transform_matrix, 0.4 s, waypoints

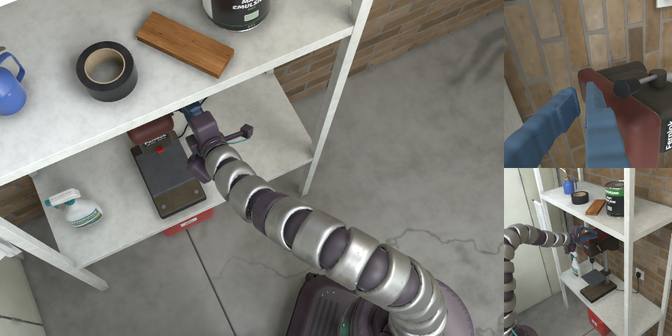R 724 -327 1081, 70 -65 -31, -23 21 -95, 12. Camera 367 215 2319, 10 -32 -94, -95 -32 1
matrix: -0.680 -0.230 0.696 0.724 -0.734 0.210 -0.646 -0.327 0.003 -0.950 -0.312 1.081; gripper: 0.012

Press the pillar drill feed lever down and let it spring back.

matrix: -0.680 -0.231 0.696 0.707 -0.734 0.210 -0.646 -0.314 0.003 -0.950 -0.312 1.039
